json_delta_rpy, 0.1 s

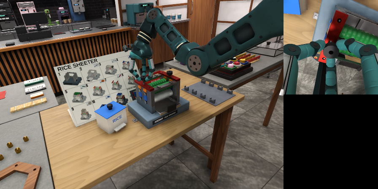R 568 -167 1010, -1 2 -100, -63 -77 -1, 23, tips 0 -20 152, 17 10 152, -17 10 152. Base. Camera 224 445 1311, 44 -75 -48, -88 -47 -7

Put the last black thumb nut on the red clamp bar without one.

{"arm": {"position": {"x": 0.1, "y": -0.5, "z": -3.7}, "grip": 0.06}}
